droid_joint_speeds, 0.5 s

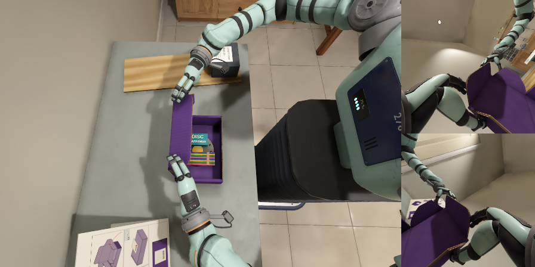R joints 32 54 -34 105 139 -24 -76, 508 -108 1025, 46 64 -61, 17 61 78, 63, tips 12 1 104, 18 76 106, 3 77 105. L joints 28 47 -26 106 123 -30 -62, 507 101 1027, 47 -64 -61, -17 61 -78, 63, tips 12 -1 105, 18 -76 106, 3 -77 106. Torso joints 285. Base. Camera 445 182 1533, 1 -33 -94, -100 -3 0

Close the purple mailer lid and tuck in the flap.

[-0.30, -0.31, 0.23, -0.02, 0.08, -0.46, -0.36, 0.23, 0.000, 0.000, 0.000, 0.000, 0.000, 0.000, 0.000, 0.000, 0.000, -0.25, -0.29, 0.15, -0.01, 0.23, -0.40, -0.51, 0.24, 0.001, -0.002, 0.000, 0.000, 0.000, 0.000, 0.000, 0.000, 0.000, 0.001, 0.000, 0.000, 0.000]
